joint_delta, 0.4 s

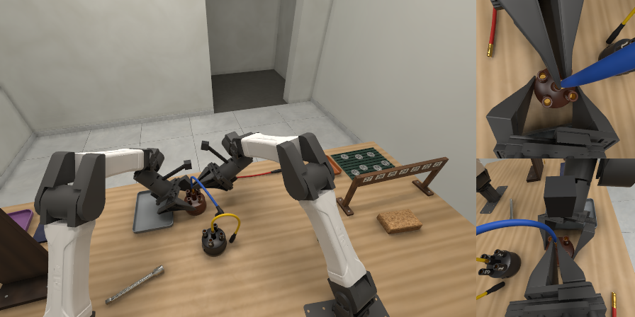R joints 24 45 73 50 33 105, 442 50 107, -23 82 -53, 96 28 1, 6. L joints 14 39 86 53 50 91, 439 59 42, -14 -63 -77, -97 22 -1, 70. Camera -76 -12 654, 75 -11 -65, -15 -99 0

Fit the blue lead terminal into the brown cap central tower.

R501503502497505500495 L500500500500500500495
